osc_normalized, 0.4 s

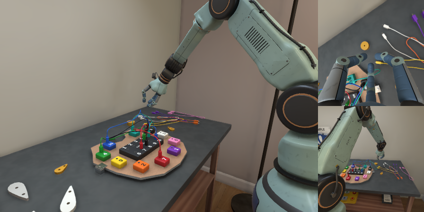R 607 -192 896, 57 5 -82, -68 -53 -51, 22, tips 0 -19 147, 17 9 147, -17 9 147. Base. Camera 34 569 1143, 53 -80 -27, -83 -56 3

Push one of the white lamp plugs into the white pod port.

[0.197, -0.264, -0.270, 0.306, -0.085, -0.335, 0.69, 0.000, 0.000, 0.000, 0.000, 0.000, 0.000, 0.000, 0.000, 0.000, 0.000, 0.000, 0.000]
